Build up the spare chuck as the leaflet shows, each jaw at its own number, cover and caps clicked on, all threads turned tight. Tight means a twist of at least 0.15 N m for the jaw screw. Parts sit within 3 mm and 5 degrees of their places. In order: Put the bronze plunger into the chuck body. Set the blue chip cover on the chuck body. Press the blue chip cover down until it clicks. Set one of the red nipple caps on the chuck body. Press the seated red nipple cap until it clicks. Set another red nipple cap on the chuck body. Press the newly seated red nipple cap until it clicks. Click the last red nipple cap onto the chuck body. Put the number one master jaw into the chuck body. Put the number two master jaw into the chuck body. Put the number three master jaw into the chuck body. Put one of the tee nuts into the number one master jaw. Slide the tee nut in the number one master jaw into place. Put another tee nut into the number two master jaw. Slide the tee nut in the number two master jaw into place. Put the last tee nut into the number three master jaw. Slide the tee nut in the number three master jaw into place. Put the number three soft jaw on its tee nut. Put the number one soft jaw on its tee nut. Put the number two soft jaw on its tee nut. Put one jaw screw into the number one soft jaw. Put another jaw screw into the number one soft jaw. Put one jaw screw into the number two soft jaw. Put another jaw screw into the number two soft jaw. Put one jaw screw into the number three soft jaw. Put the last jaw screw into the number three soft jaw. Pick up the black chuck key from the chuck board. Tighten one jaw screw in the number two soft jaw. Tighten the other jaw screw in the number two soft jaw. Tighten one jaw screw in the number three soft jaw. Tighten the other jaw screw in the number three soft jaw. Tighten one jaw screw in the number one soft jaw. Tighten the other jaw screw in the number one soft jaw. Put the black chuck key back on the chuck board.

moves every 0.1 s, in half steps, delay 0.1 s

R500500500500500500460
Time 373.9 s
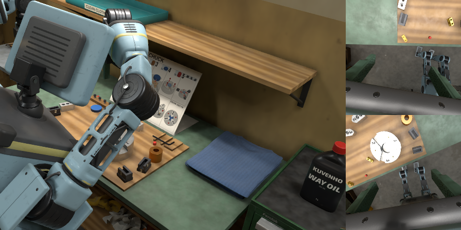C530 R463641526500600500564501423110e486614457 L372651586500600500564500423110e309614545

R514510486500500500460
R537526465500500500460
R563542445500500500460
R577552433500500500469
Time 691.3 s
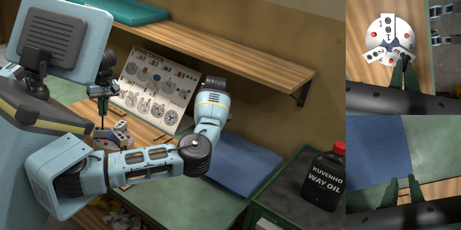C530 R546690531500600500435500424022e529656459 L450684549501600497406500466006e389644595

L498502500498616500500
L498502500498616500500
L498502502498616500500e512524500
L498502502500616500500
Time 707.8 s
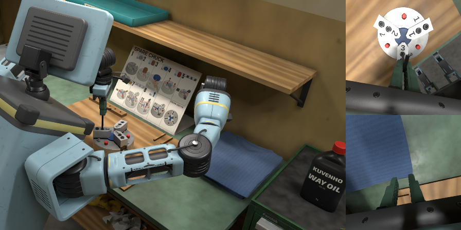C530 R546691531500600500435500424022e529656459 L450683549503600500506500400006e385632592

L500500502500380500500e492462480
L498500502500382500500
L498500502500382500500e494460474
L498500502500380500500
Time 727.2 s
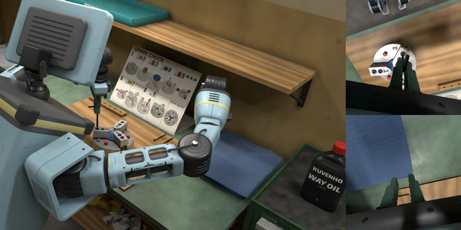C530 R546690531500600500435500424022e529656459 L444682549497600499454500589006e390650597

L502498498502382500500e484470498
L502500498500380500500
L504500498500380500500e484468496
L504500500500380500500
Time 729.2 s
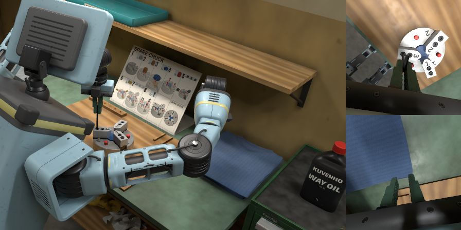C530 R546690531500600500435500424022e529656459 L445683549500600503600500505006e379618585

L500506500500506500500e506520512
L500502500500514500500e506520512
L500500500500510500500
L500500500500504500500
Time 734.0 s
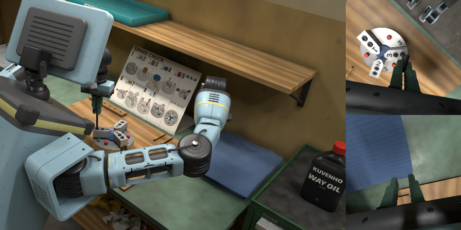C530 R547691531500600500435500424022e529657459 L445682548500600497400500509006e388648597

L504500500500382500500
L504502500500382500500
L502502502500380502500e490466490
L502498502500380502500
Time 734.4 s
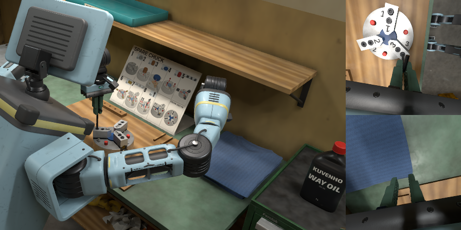C530 R546691531500600500435500424022e529656459 L445683548502600498430500428006e385641596

L502498502500382500500
L500500504500382500500e488464488
L500500504500382500500
L500500502502380500500e490460482
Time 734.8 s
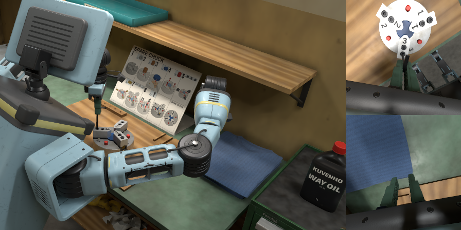C530 R546690531500600500435500424022e529656459 L446682549503600500513500401006e382634594

L498502502502382500500
L498500502500380500500e490462480
L498500502500380500500
L498500502500384500500
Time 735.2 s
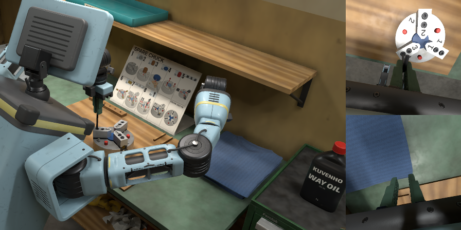C530 R546690531500600500435500424022e529656459 L445683549501600503586500448006e380625590

L498502500500406500500e500494496
L498502500500432500500e506520512
L498506502500464500500e510530516
L500508502
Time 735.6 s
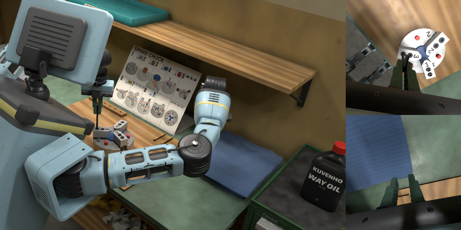C530 R546691531500600500435500424022e529656459 L445683549499600503600500508006e380624589

L500506500500506500500e504514508
L500504498502514500500e504512506
L500502500500510500500
L500500500
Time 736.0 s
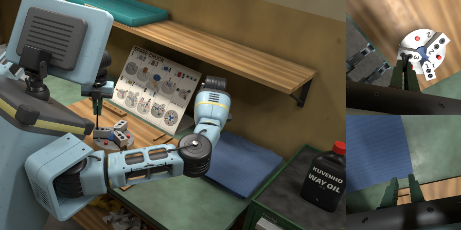C530 R546691531500600500435500424022e529656459 L445684550500600504600500504006e381627591

hold
hold
L500500498500548500500
L502500498500598500500e506526514
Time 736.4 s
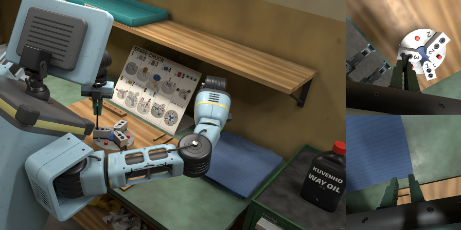C530 R546690531500600500435500424022e529657459 L445684550500600503600500499006e381628591

L502500498498616500500
L502500498498616500500
L502500498498614500500e508534512
L502500496498614500500
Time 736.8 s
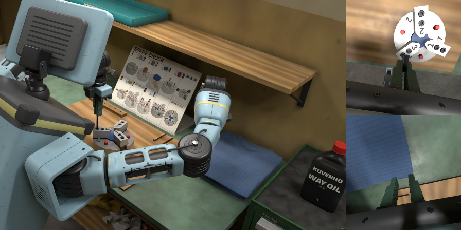C530 R546691532500600500435500424022e529656459 L445684549502600502565500424006e383635594

L502502496500616500500
L500502496500616500500e508528508
L500502496498614500500
L498502496498616500500
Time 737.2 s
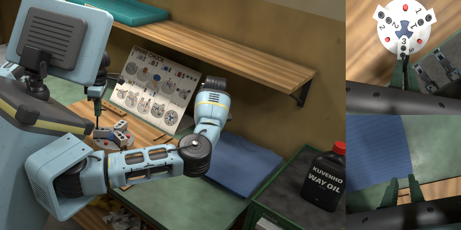C530 R546690531500600500435500424022e529656459 L446684549503600500484501401006e385642596

L498502496498616500500
L498502498500616500500e510528504
L498502498500616500500
L496502498500616500500
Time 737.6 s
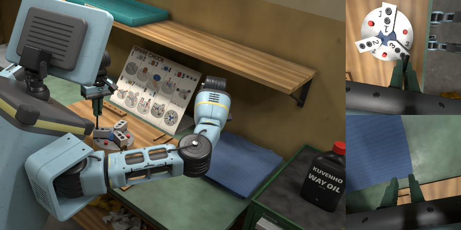C530 R546691531500600500435500424022e529657459 L445684548502600498414500449006e387648598

L496502500498616500500e512524500
L496502500498616500500
L496502500500614500500
L498502500500614500500
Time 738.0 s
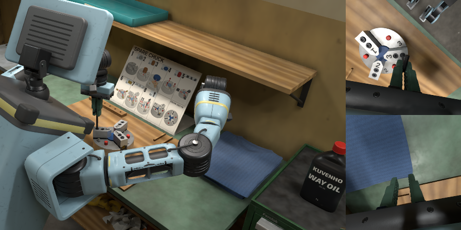C530 R546690531500600500435500424022e529656459 L444685548499600497405500532006e390654598

L498502502500616502500e514518496
L498502502498616500500
L498502502498612500500
L498502502500608500500e500498500
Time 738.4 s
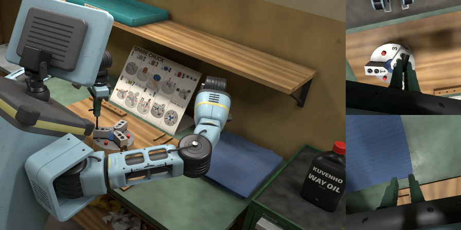C530 R547691531500600500435500424022e529657459 L444685549497600499463500593006e392659597

L500502504500608500500e496486500
L500500504500610500500
L500500502500576500500
L500500502500530500500
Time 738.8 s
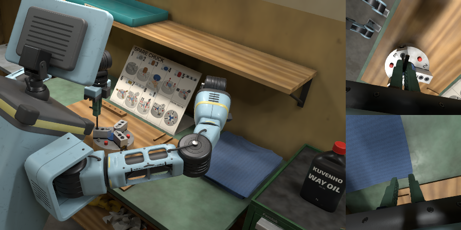C530 R546690531500600500435500424022e529656459 L444685549497600501540500591006e393660597

hold
hold
L500494500e496482500
L500486500502494502500e494472500
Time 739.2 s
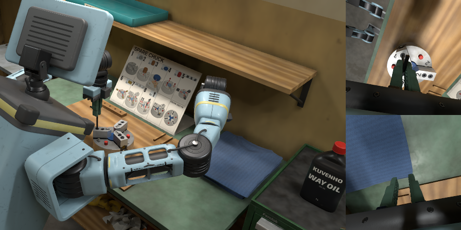C530 R546691531500600500435500424022e529656459 L444685550497600501546500589006e393661597

L500484500502482500500
L500490498500468500500
L500496498500432500500
L500498498500400500500e490476500
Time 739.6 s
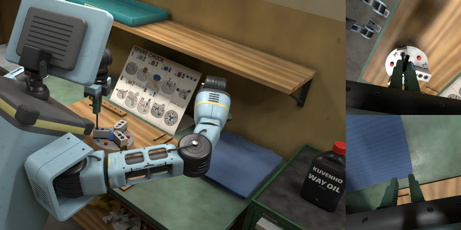C530 R546691531500600500435500424022e529656459 L444682549497600501528500596006e393656596

L500500496500384500500
L500500496500380500500
L500500496500382500500e482472502
L502500498500382500500
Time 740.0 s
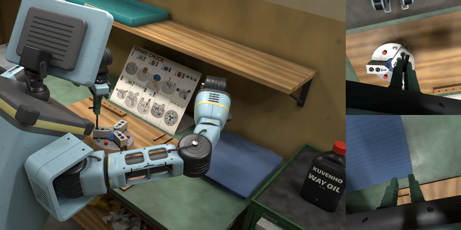C530 R546690531500600500435500424022e529657459 L444682549497600498445500583006e390652597

L502500498500380500500
L502500498500380500500e486472498
L502500498500382502500
L504500500500382502500e488468494
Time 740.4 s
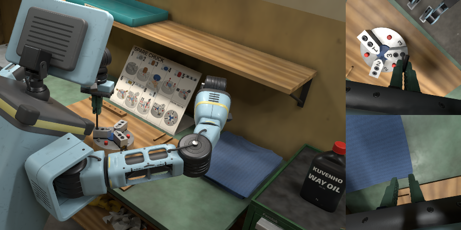C530 R546690531500600500435500424022e529657459 L445682548500600497400500509006e387646597

L504500502500380500500
L502498502502380500500e482464494
L502500500500380500500
L502500502500382500500e488464488
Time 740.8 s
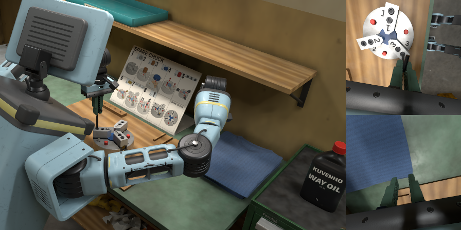C530 R546690531500600500435500424022e529656459 L445682548502600498431500428006e384639596

L502500504500382500500
L500500504500382500500e490462484
L500500502500382500500
L500500502500382500500e492462480
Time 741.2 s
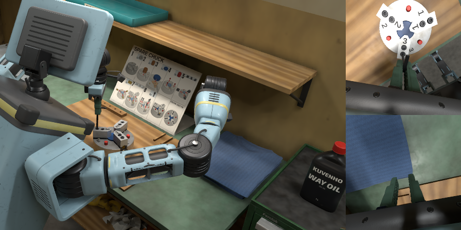C530 R546690531500600500435500424022e529656459 L446683549503600501513500401006e381631593

L498500504500380500500
L498498504500380500500e492460476
L498500502500380500500
L498500500500386500500
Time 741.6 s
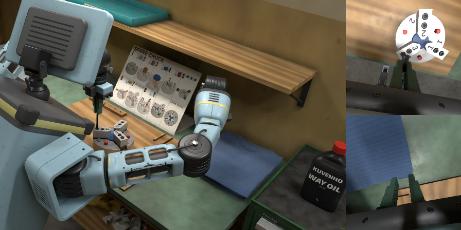C530 R546690531500600500435500424022e529656459 L445682549502600503586500449006e379623588

L496502500500408500500e502492492
L498504502502432500500e508518510
L498508502500462500500e510528516
L500508500500488500500e508524514
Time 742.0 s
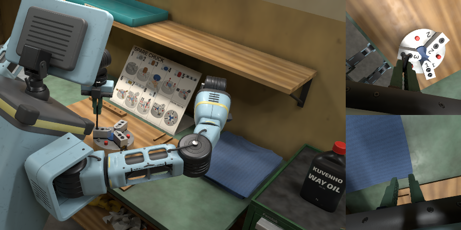C530 R546691531500600500435500424022e529656459 L445683550500600504600500508006e379621587

L500504498500506500500e506522512
L500502500500514500500e504520512
hold
hold
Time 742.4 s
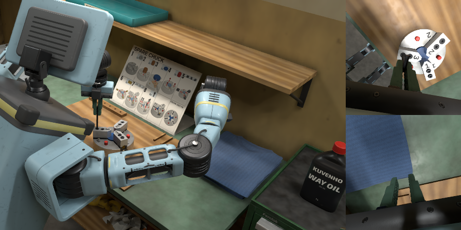C530 R547690531500600500435500424022e529657459 L445684550500600504600500504006e381625590

hold
hold
L502500500500550500500
L502502498500598500500
L502502498500614500500e508536518
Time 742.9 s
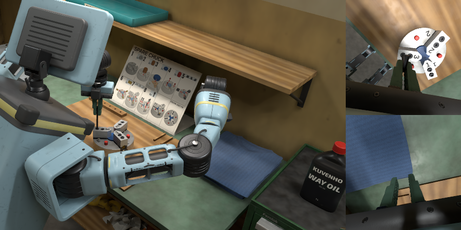C530 R546690531500600500435500424022e529656459 L445684550500600504599500490006e381627591

L502502498498612502500
L502502498498614502500e508534514
L502502496498616500500
L502502496500616500500
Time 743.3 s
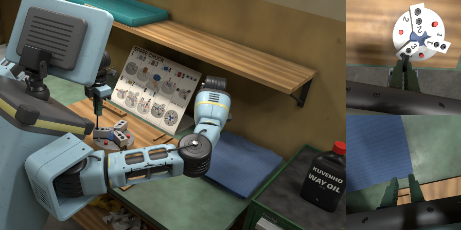C530 R546691531500600500435500424022e529656459 L445684549502600502558501418006e383635594

L500502496500614500500e510530508
L500502496498614500500
L498502496498612500500
L498502496498592500500e506524506
